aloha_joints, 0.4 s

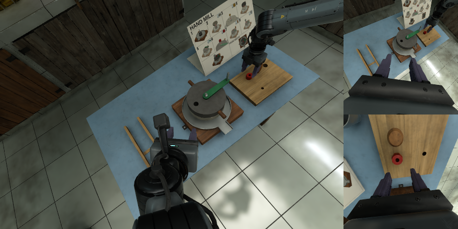R joints 89 50 -135 54 -49 34 39, 513 -544 102, -2 15 -99, -90 42 9, 52. L joints 107 22 -102 76 -44 27 -95, 637 -27 442, 19 -65 -73, -96 -27 -1, 50. Torso joints 453. Base. Camera 539 77 867, 31 -31 -90, -90 -39 -18
[1.867, 0.391, -1.776, 1.328, -0.767, 0.463, -1.653, 0.53, 1.560, 0.873, -2.360, 0.939, -0.862, 0.585, 0.676, 0.55, 0.453, 0.000, 0.000, 0.000]

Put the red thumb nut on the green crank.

[1.865, 0.391, -1.776, 1.328, -0.766, 0.462, -1.653, 0.53, 1.484, 0.916, -2.237, 0.985, -0.897, 0.332, 0.524, 0.55, 0.454, 0.000, 0.000, 0.000]
